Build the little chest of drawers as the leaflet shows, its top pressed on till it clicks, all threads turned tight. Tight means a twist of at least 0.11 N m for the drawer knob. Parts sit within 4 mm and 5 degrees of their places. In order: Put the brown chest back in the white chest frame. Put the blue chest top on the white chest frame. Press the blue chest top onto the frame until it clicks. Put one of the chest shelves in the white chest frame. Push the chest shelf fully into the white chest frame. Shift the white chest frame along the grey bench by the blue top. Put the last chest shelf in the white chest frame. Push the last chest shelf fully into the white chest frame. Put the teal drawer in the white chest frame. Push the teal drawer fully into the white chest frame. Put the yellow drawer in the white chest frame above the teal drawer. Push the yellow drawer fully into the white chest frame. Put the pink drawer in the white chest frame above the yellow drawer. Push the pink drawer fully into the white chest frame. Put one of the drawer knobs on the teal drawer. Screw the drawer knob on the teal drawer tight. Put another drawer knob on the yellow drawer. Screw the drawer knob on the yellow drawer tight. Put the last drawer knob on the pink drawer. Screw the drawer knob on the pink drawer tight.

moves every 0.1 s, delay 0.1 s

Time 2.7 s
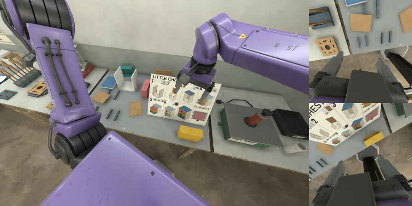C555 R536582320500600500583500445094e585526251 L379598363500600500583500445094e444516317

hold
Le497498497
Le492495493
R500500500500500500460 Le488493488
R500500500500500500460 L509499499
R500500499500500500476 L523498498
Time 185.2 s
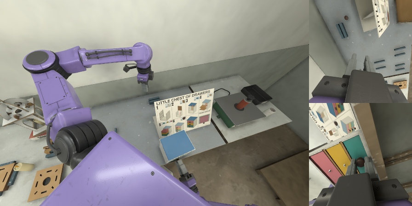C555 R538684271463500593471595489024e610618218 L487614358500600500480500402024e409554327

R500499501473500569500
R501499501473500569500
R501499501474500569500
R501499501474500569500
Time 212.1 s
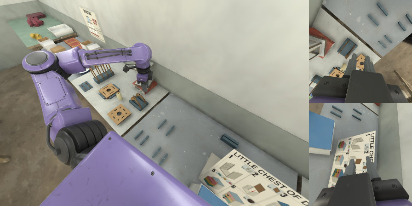C555 R609612227473570566534443575032e585516239 L487614357500600500480500402024e409555326

B503500547
R500500499 L501500500 B502500539
B502500530
R500500498 B501500521
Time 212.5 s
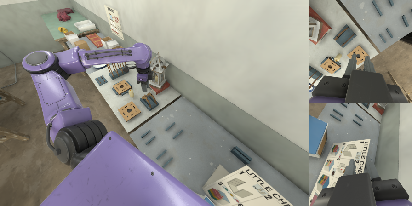C555 R609612227473570566534443575032e585516239 L487614357500600500480500402024e409555326

L501499499 B501500512
L502499499
hold
hold
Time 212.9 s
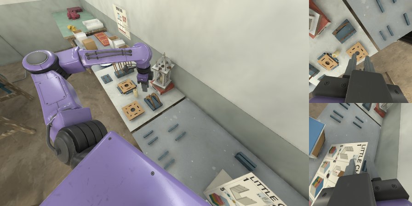C555 R609612227474570566534443575032e585516239 L487614357500600500479500402024e409554326

hold
hold
R512498500500496496512
R527497499500491491500
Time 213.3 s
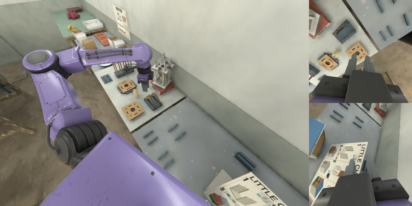C555 R609612227474570566534443575033e585516239 L487614357500600500480500402024e409554327

R548498499499484484500e513508500
R563503499498480480500e521515502
R571513500497477479500e529524505
R571525500496477480500e535531505
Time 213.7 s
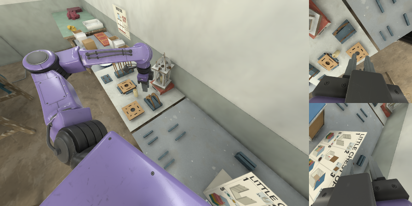C555 R624612227475576560510440579044e589518239 L487614358500600500480500402024e409554327

R564538500495478483500e539539506
R557550498494481485500e539545507
R547560495493483488500e537550507
R540566491492486490500e534554506
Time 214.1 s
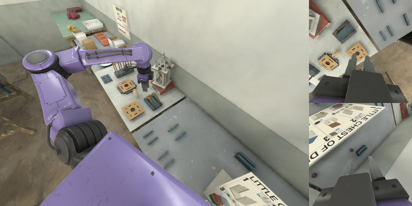C555 R645624226476583550479445581044e601530240 L487614357500600500480500402024e409554327

R533569485491488492500e530556504
R528571479490491492500e526558502
R524570471489492492500e522559500
R523568464488493492500e518558497
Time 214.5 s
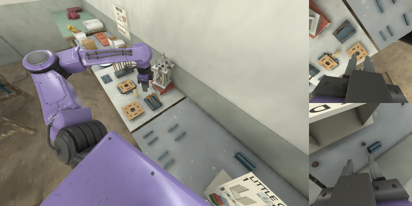C555 R656647222477590538463456582044e612548241 L487614357500600500479500402024e409554327

R524563457486492490500e514557496
R527558451484492489500e512555492
R531549445482491487500e508552491
R535540443481491486500e505549490
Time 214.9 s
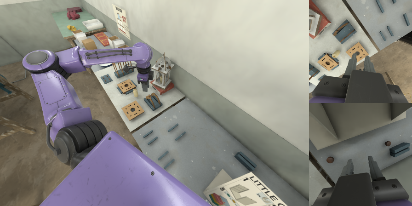C555 R665667208484596522451473583044e617566240 L487614357500600500480500402024e409554327

R534528449483491486500
R529519458486493488500
R518510474491495492500
hold
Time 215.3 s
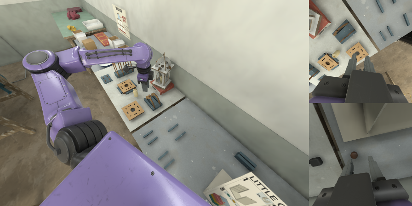C555 R676677192497600503441495581044e619580236 L487614357500600500480500402024e409554327

hold
R500500499499500499500
hold
hold
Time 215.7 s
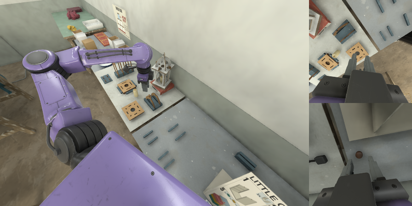C555 R677677190499600500440499580044e619582235 L487614357500600500480500402024e409554327

R501509499
R501518498500501499500
R502527497
R501529497e500522490
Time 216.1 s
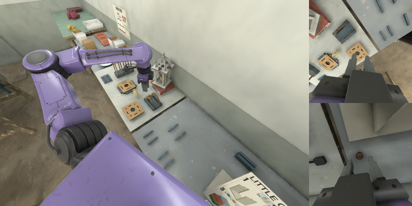C555 R677681190500600500440500580044e620584235 L487614357500600500479500402024e409554327

R501525498
R500518499
R500510500
hold
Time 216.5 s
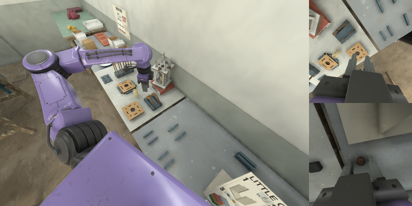C555 R677689189500600500441500581044e619590232 L487614358500600500480500402024e409554327

hold
hold
R500500500500500500475
hold
R500500500
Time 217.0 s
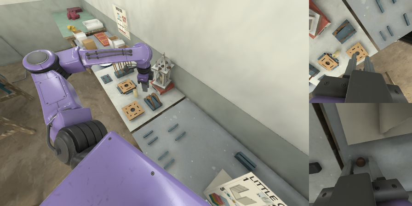C555 R677689189500600500441500581032e619591231 L487614357500600500480500402024e409554327

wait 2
R500500500500500500494
R500498500
R500487500
R500471500
R497451501e499468517
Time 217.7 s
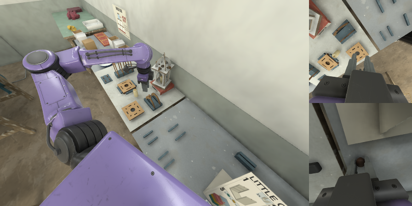C555 R677689189500600500441500581024e619590232 L487614357500600500480500402024e409554327

R494437501e496461522
R491427501500501501500e494453522
R490424502501502501500e493450519 Le501500500
R487422504504505503500e492447513
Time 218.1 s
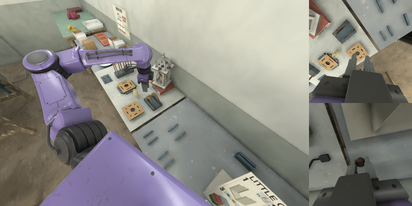C555 R676671190501600500441500581024e618578238 L487614357500600500480500402024e409554327

R483423506507509504500e491447508
R477424508510513506500e490442501
R472426510513517508500e489440495
R464430513515519510500e485440493
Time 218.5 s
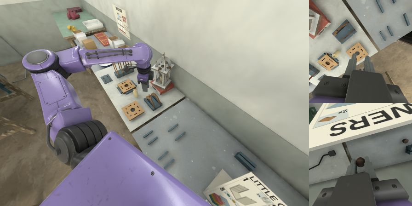C555 R671645191498600506448494585024e615560242 L487614357500600500480500402024e409554327

R457434516516520511500e480442493
R448443519516520512500e475446495
R440452521515520513500e471450497
R431467523515519515500e470458500
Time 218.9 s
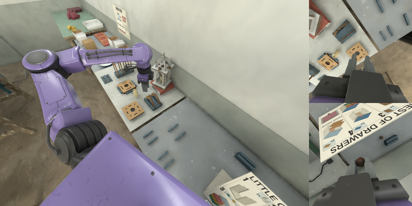C555 R658623196491597524469474592024e609541240 L487614357500600500479500402024e409554327

R426480523515519516500e472465501
R424496523515518517500e478475500
R424508521514518517500e486483498
R425520518513517518500e497493494
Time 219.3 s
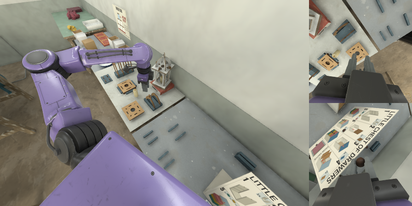C555 R636614203484589543495456590024e600529240 L487614357500600500480500402024e410554327

R428528515513517519500e510501489
R432536510512515518500e524512484
R438540505510513516500e533521480
R449538500506509512500e533526481
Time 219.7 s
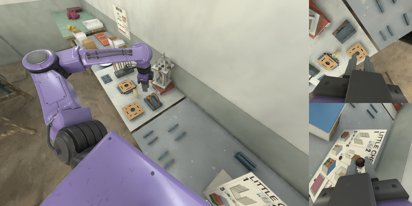C555 R612622208477577559522445580024e601528237 L487614357500600500479500402024e409554326

R463531497503505507500e527525485
R478519497501502503500
R489509498
hold
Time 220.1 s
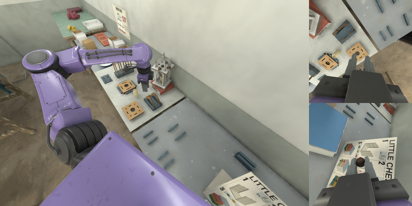C555 R597633208474571566534443575024e611535232 L487614358500600500479500402024e409554327

hold
hold
hold
B500500498
B500500493
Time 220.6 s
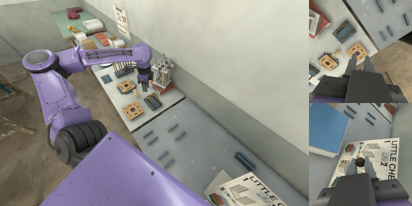C555 R596634208474571566534443575024e611536232 L487614357500600500480500402024e409554327

B499500484
B498500475
B498500465
L501499499 B498500457
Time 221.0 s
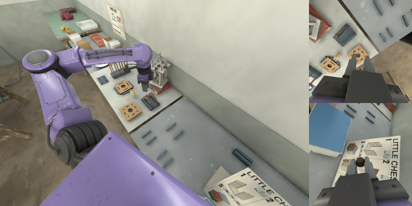C555 R596634208474571565534443575024e612536233 L487614357500600500479500402024e408554325

B497500449
R500500499 L502500500 B496500443
R500500499 B496500436
B496500430
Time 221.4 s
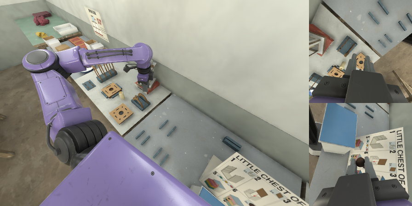C555 R596634208474571566534443575024e611536234 L488614357500600500479500402024e407554325

B496500424
L501500500 B496500420
R500500499 B496500416
B495500414
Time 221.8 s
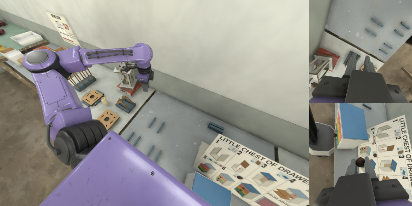C555 R596634208474571566534443575024e611536235 L488614357500600500480500402024e407554324

B495500411
B494500410
B495500409
B495500410
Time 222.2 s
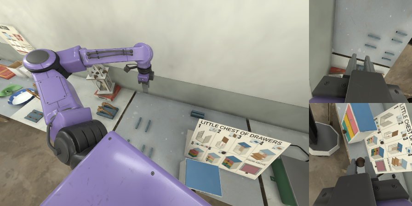C555 R596634208474571566534443575024e611536235 L488614358500600500479500402024e407554324

B495500412
B495500415
B495500418
B495500422
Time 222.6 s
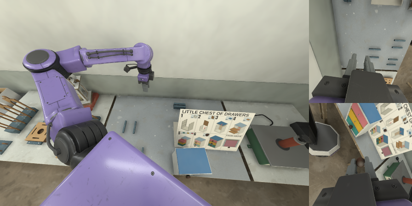C555 R596634208474571566534443575024e611536235 L488614358500600500480500402024e407554324

B495500428
B496500434
B497500441
R500500501 L499500500 B497500448
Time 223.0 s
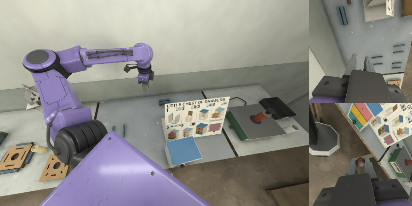C555 R596634208474571566534443575024e611536234 L488614358500600500480500402024e408554325

B497500456
B498500464
B498500472
R499500501 L499500500 B499500481
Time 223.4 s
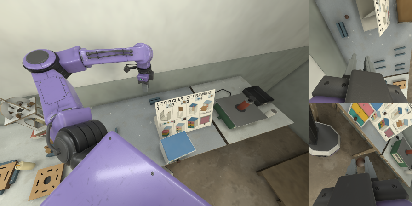C554 R596634208474571566534443575024e612536233 L488614357500600500480500402024e409554326

B499500490
R500499502 L498500501
R500499501
hold
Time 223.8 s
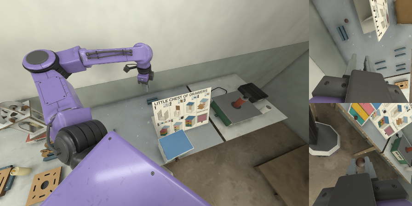C555 R596634208474571566534443575024e611536232 L487614357500600500479500402024e409554327

hold
hold
R499501500501498498500
R494506504507488490500
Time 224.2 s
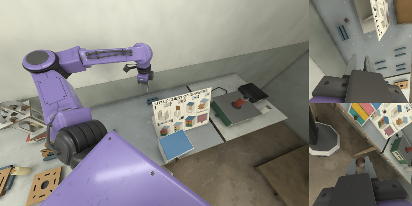C555 R596634208474571566534443575024e611536232 L487614358500600500479500402024e409554327

R488512508513477480500
R483516512519468471500e514520494
R481518515522465466500e515524495
R481518517523464464500e514525496
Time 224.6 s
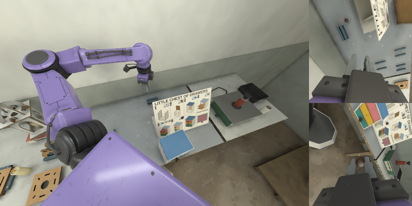C555 R593638211473567569501428570024e614539230 L487614358500600500479500402024e409554327

R481518518523465463500e513525496
R481517518523466462500e511525497
R481517518524467461500e511527497
R482517519524468460500e509527499
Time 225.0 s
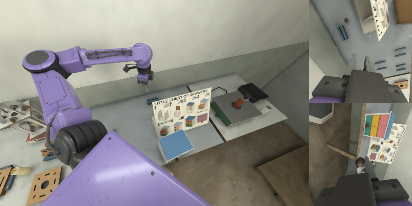C555 R586644217471559575446425539024e618547229 L487614358500600500479500402024e409554327

R482516520525469459500e508528501
R482516520525470459500e506530504
R481515520525471458500
R481515520525472457500
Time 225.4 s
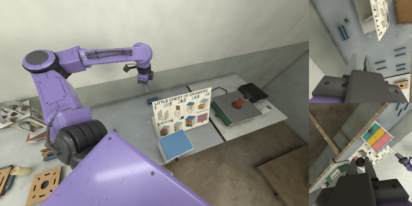C555 R580649223468551580411454494024e621557229 L487614358500600500480500402024e409554327

R480514520525473457500e501530506
R481514520526475457500e500532508
R481514521526476456500e498532511
R480514521527477455500e496532511
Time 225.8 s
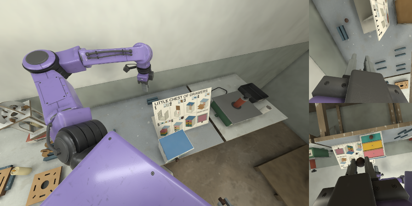C555 R574654230466542584409507460024e622567231 L487614358500600500479500402024e409554327

R480513521526478455500e493531512
R480513521526480455500e492530513
R480513521527481454500e490530515
R480512521527482454500e487530516
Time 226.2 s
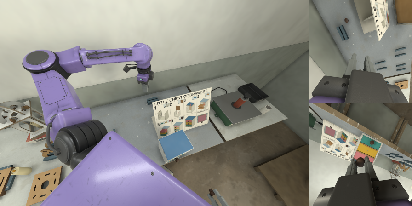C555 R567659237465533587438562452024e620577234 L487614358500600500479500402024e409554327

R479511521527483453500e485528518
R479511521527485453500e487526512
R479511520528486453500e491524505
R479511520528488453500e492524501
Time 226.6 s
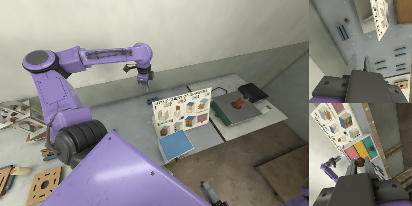C555 R560663244463524590489595470024e616587239 L487614358500600500480500402024e409554326

R479510520528489452500e493522499
R479510521528491452500e493521499
R479510521528492452500e490521502
R478510521528493452500
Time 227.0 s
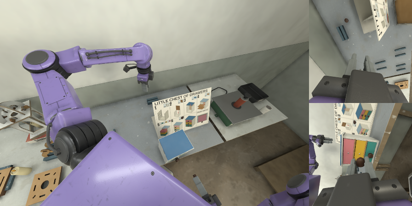C555 R553666251463514592543590504024e614595239 L487614358500600500480500402024e409554327

R477509521528494451500
R475509523528496451500
R474509524526497454500e471519522
R477507525519498466500
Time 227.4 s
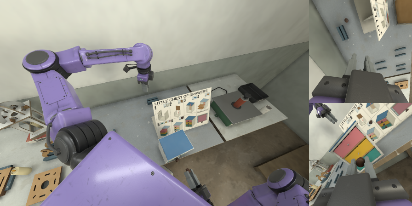C555 R545670259462504592582548531024e608602243 L487614358500600500480500402024e409554327

R482504523512499480500
R490502516
hold
R500500502500500499500
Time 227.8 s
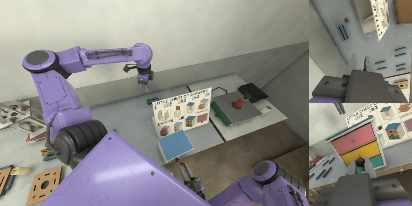C555 R540671265461500592590523537024e601605248 L487614358500600500479500402024e409554326

hold
R500500500
hold
R498500503
R495500509
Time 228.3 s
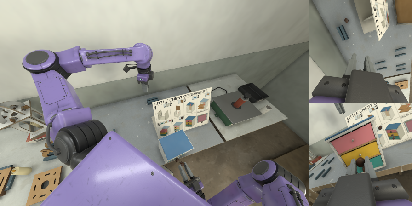C555 R540671266461500592590522537024e600605249 L487614358500600500479500402024e409554327

R494499513
R494500514
R496499511499501502500
R497499508498501506500
